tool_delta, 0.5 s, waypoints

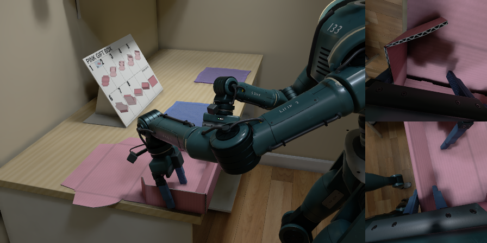R 97 592 983, -13 90 -41, -96 -2 27, 32. L -29 621 831, 29 95 -13, 27 5 96, 109. Base. Camera 1441, -1 44 90, 100 2 0

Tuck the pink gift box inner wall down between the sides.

R496496507501500500490 L502499509503500498501 B500500500
